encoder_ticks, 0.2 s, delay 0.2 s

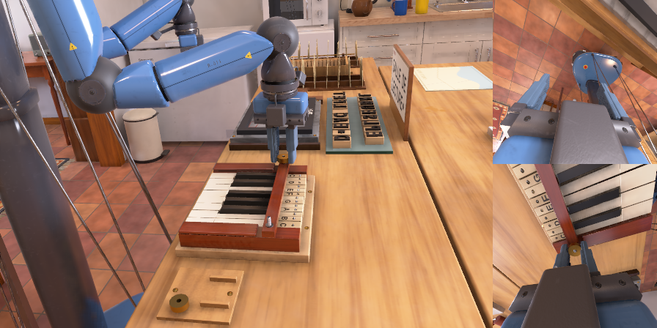R joints 1 1 103 0 -104 117, 442 -220 950, 0 1 -100, -88 47 0, 24. L joints 21 -17 131 0 -114 -21, 300 300 1010, 0 0 -100, 0 -100 0, 94. Torso joints 830. Base. Camera 267 -950 1294, 12 89 -43, 98 -17 -9
2058,2059,3221,2054,867,3383,24,2288,1857,3540,2050,748,1807,94,830,0,0,2048

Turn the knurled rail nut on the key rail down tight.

2060,2060,3221,2054,867,3388,39,2288,1857,3540,2050,748,1807,94,830,0,0,2048
